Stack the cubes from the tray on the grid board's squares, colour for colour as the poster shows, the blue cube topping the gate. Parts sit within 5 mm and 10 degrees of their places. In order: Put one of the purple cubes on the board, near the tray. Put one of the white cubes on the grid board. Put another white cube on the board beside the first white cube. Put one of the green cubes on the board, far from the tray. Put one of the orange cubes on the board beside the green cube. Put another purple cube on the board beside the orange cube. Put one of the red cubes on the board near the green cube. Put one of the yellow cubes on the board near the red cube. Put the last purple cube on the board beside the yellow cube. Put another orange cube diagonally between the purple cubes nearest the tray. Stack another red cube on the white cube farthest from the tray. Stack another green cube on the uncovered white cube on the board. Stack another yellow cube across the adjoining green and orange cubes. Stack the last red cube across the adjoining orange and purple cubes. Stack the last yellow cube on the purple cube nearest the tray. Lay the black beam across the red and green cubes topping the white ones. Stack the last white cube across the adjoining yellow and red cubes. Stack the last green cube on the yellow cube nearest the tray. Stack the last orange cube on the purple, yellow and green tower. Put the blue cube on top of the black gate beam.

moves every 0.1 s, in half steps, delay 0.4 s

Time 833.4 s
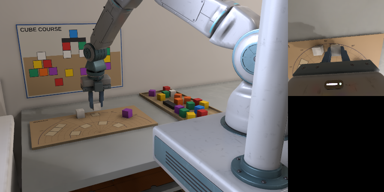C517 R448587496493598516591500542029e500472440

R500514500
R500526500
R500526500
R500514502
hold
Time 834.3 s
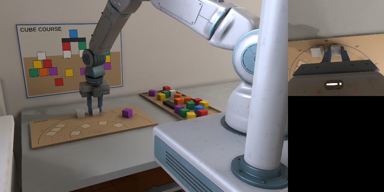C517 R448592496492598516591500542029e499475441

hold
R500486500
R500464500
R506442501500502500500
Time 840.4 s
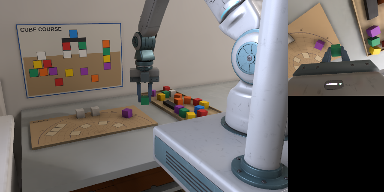C517 R493579486501600500600499504029e523451439

R402502452498508500500
R402500454500508502500
R402500452500508502500
R402500452500506500500
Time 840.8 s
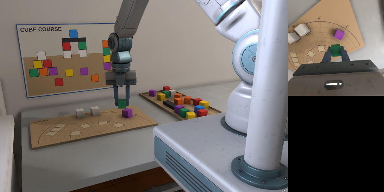C517 R472579476500600500600500498029e511454432

R402502452500506500500
R402500452500508502500
R404500452500508502500
R404504454500508500500
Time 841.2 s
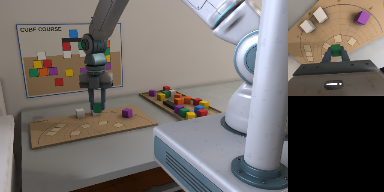C517 R451579466500600500600500492029e500459425

R408516457500506500500
R421528462500506502500
R450538475500506502500
R476538490
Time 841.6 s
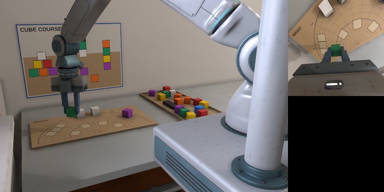C517 R430579456501600500599499487029e490468419

R493524497
hold
hold
R500500502
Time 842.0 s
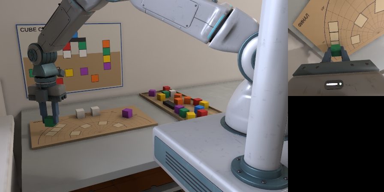C517 R418587451500600500599500483029e482478416

R500502502
R500514502
R500524502
R500524502
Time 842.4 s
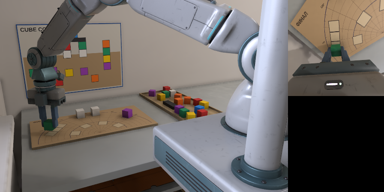C517 R418588451500600500599500483029e482479416

R500516500
hold
hold
hold
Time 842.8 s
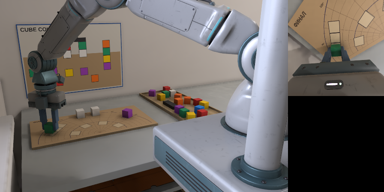C517 R418592451500600500599500483029e481481417

hold
R500502500500500500515
hold
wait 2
R502488500
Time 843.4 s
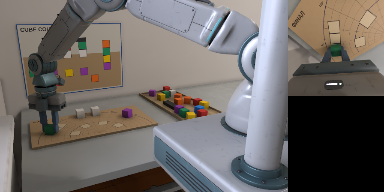C517 R418592451500600500599500483030e481482417

R502468500
R505442503500502500500
R509424507500504500500
R531430519500510500500
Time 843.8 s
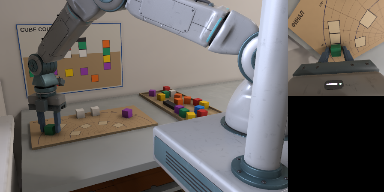C517 R418593451500600500599500483044e481481417

R561456539500514500500
R583484554500518500500
R590498559498518500500
R590504557498518498500
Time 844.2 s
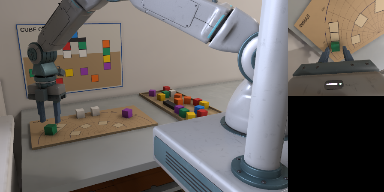C517 R419580452500600500598500481044e486472416

R588506557500518498500
R588506557500520500500
R590506557500520500500
R590506557500518500500
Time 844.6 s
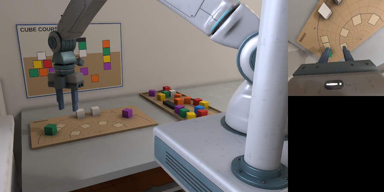C517 R437576463500600500595500468044e494463421

R588506557500518500500
R590506557500518500500
R590506557500518498500
R590506557500518498500
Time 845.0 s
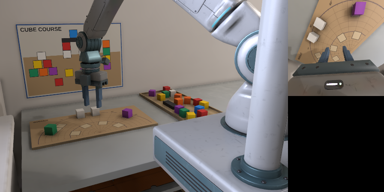C517 R456578475500600500589500455044e502459428

R590506557500518500500
R590506557500520500500
R590506557500520500500
R588506557502518500500
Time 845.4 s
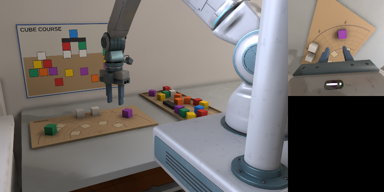C517 R475579487500600500582500443044e509458435

R590506557502518500500
R589506555500518500500
R590506557500518500500
R590506557500518500500
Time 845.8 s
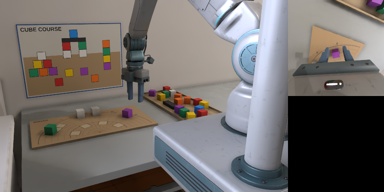C517 R494580499500600500573500432044e518458443

R590506557500520500500
R585506556500518500500
R581506552500516500500
R569508544500514498500
